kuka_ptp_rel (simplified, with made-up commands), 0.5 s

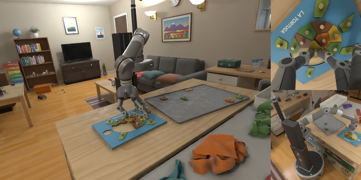R joints 40 67 -34 55 12 78 -126, 475 -597 69, 0 0 -100, 83 55 0, 7, tips 0 -17 175, 30 108 170, 0 13 178, -30 99 175. Torso joints 791. Base. Camera 1022 -1159 476, -62 72 -32, 77 63 -8

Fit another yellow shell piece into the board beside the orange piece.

PTP_REL {A1 0.28, A2 1.45, A3 0.92, A4 0.18, A5 1.00, A6 -2.61, A7 0.21}
GRIP(0.0)
